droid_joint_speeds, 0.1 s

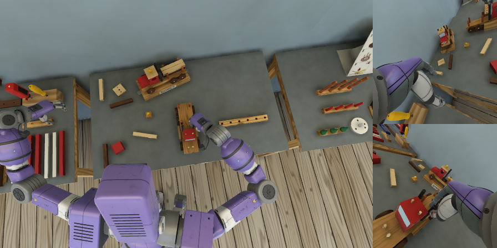R joints 91 57 -59 115 77 -60 8, 509 -126 156, 6 11 -99, 68 72 12, 3, tips 15 37 124, 25 58 126, 6 52 124, -10 43 55. L joints 50 78 9 80 95 -90 -35, 443 520 237, 0 0 -100, -88 48 0, 67, tips 15 -6 125, 24 -88 126, 6 -88 125, -10 -40 66. Torso joints 428. Base. Camera 253 -126 1181, 24 4 -97, 15 -99 0

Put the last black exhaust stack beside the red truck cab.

[0.14, -0.02, 0.07, 0.00, 0.12, -0.16, 0.03, 0.94, -0.002, -0.027, 0.002, 0.000, 0.000, 0.000, 0.000, 0.011, -0.001, 0.000, 0.000, 0.000, -0.01, 0.00, 0.01, 0.00, 0.00, 0.00, 0.00, 0.29, 0.000, 0.000, 0.000, 0.000, 0.000, 0.000, 0.000, 0.000, 0.000, 0.000, 0.000, 0.000, 0.000, 0.000, 0.000, 0.00]
